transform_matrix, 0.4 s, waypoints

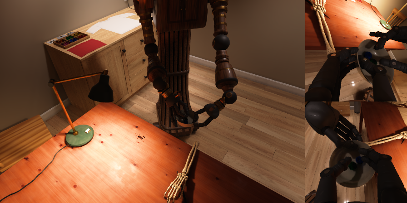R 605 -77 112, 59 52 -61, 70 -71 8, 25, tips 0 -21 145, 23 15 145, 0 21 147, -23 85 142. L 654 -26 86, 23 -84 -50, -83 -44 36, 0, tips 0 8 144, 23 -3 145, 0 -7 146, -23 -3 145. Camera 1412 -308 955, -75 5 -66, 12 99 -6
right matrix: 0.393 0.704 0.591 0.605 0.477 -0.706 0.524 -0.077 0.786 0.076 -0.613 0.112; gripper: 0.025; thumb: 0.000 -0.021 0.145; index: 0.023 0.015 0.145; middle: 0.000 0.021 0.147; ring: -0.023 0.085 0.142
left matrix: 0.517 -0.826 0.225 0.654 -0.334 -0.437 -0.835 -0.026 0.788 0.357 -0.501 0.086; gripper: 0.000; thumb: 0.000 0.008 0.144; index: 0.023 -0.003 0.145; middle: 0.000 -0.007 0.146; ring: -0.023 -0.003 0.145

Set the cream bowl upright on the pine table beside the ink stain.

right matrix: 0.399 0.693 0.600 0.603 0.468 -0.717 0.516 -0.079 0.788 0.075 -0.611 0.112; gripper: 0.035; thumb: 0.000 -0.027 0.145; index: 0.023 0.025 0.147; middle: 0.000 0.025 0.147; ring: -0.023 0.098 0.133
left matrix: 0.520 -0.824 0.224 0.654 -0.332 -0.437 -0.836 -0.028 0.787 0.360 -0.500 0.086; thumb: 0.000 -0.012 0.133; index: 0.023 0.007 0.140; middle: 0.000 0.010 0.138; ring: -0.023 0.010 0.138
